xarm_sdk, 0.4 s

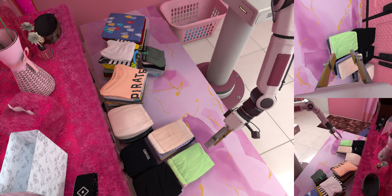R 482 538 153, 63 11 -77, 76 13 64, 57. Camera 831 729 1019, -17 -50 -85, -93 37 -4
arm.set_servo_cartesian([481.7, 538.4, 153.1, 140.3, 0.1, 99.9])
arm.set_gripper_position(337)

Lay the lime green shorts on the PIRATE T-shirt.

arm.set_servo_cartesian([485.8, 552.6, 86.7, 132.7, -0.1, 97.9])
